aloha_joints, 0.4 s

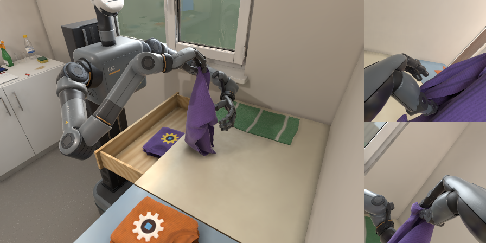R joints 46 42 -27 135 54 -49 25, 489 67 564, 34 63 -70, 34 61 72, 0, tips 14 38 123, 24 50 125, 6 52 125, -13 47 121. L joints 25 56 -24 111 110 -38 34, 568 73 362, -24 -93 -30, -97 25 0, 60, tips 17 -9 124, 27 -85 125, 6 -85 125, -16 -86 121. Torso joints 602. Base. Camera 957 -645 911, -51 65 -57, 80 61 -2
[0.442, 0.984, -0.417, 1.940, 1.911, -0.661, 0.588, 0.62, 0.017, -0.009, 0.124, 0.027, -0.085, 0.125, 0.006, -0.085, 0.125, -0.016, -0.086, 0.121, 0.806, 0.728, -0.463, 2.349, 0.937, -0.856, 0.430, 0.00, 0.014, 0.038, 0.123, 0.024, 0.050, 0.125, 0.006, 0.052, 0.125, -0.013, 0.047, 0.121, 0.602, 0.000, 0.000, 0.000]

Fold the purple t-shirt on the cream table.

[0.451, 0.983, -0.441, 1.948, 1.894, -0.639, 0.603, 0.61, 0.017, -0.010, 0.124, 0.027, -0.084, 0.125, 0.006, -0.083, 0.125, -0.016, -0.085, 0.121, 0.806, 0.728, -0.462, 2.349, 0.937, -0.856, 0.430, 0.00, 0.023, 0.077, 0.102, 0.022, 0.025, 0.111, 0.006, 0.039, 0.118, -0.013, 0.047, 0.121, 0.602, 0.000, 0.000, 0.000]
